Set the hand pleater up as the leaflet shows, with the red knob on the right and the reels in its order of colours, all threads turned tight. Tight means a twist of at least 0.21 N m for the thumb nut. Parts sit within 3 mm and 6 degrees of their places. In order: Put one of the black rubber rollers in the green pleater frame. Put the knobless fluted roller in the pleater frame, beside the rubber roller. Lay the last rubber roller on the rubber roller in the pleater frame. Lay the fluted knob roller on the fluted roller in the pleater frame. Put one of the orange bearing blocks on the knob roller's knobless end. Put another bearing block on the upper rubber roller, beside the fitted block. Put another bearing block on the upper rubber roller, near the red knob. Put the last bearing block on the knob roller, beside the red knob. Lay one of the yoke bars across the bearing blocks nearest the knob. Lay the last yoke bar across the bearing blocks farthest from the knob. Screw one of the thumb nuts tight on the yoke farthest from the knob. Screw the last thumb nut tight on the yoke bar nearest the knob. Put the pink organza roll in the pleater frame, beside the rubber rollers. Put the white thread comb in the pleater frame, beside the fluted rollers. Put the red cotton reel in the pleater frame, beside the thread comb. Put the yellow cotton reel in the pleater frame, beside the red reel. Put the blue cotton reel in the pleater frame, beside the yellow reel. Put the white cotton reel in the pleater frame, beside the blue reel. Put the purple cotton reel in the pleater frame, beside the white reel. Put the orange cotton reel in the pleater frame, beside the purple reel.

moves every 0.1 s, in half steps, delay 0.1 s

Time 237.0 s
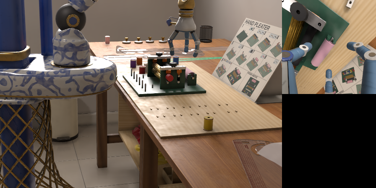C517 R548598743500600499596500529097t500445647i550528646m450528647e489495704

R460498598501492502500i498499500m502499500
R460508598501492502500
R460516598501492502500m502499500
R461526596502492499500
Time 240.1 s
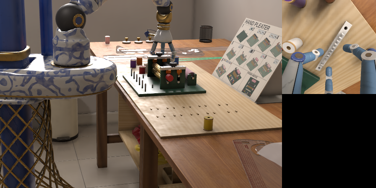C517 R527622793498600499590502544060t500477647i539523646m461522647e491516735

R499530498
R500520500
hold
hold
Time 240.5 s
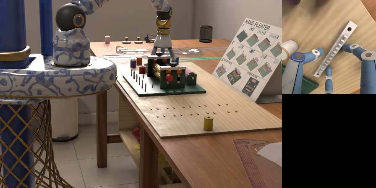C517 R527627793498600499590502544060t500477646i539523646m460522646e492518736

R498500501i500500501
R497498499i500499501
hold
Ri500499501
hold
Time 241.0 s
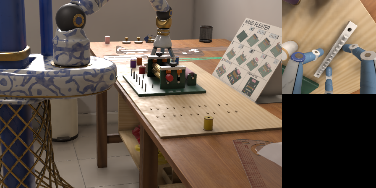C517 R527627793498600499590502544060t500477646i539523647m461522646e492518736

Ri500499500
R500500500t500504501i502500499m506497500
Ri493496499
Rt500504501i492495499m506497500
Rt500504501m505497500
Rt500505500m505497500
